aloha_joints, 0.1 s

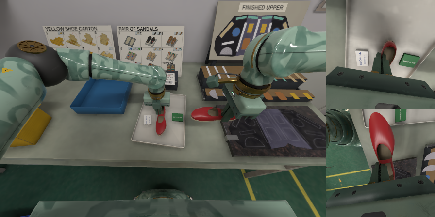R joints 127 53 -110 133 133 -97 15, 368 -206 183, -1 0 -100, 100 0 -1, 3. L joints 104 10 -115 85 120 -78 91, 497 23 39, -1 -1 -100, -7 -100 1, 3. Torso joints 286. Base. Head 0 52. Camera 163 0 494, 61 0 -79, 0 -100 0
[1.814, 0.181, -1.999, 1.490, 2.090, -1.366, 1.581, 0.03, 2.211, 0.927, -1.926, 2.313, 2.322, -1.695, 0.261, 0.03, 0.286, 0.000, 0.000, 0.000, -0.001, 0.908]

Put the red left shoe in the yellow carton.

[1.886, 0.198, -1.970, 1.524, 2.168, -1.424, 1.590, 0.00, 2.211, 0.928, -1.926, 2.314, 2.322, -1.695, 0.261, 0.00, 0.287, 0.000, 0.000, 0.000, 0.001, 0.908]
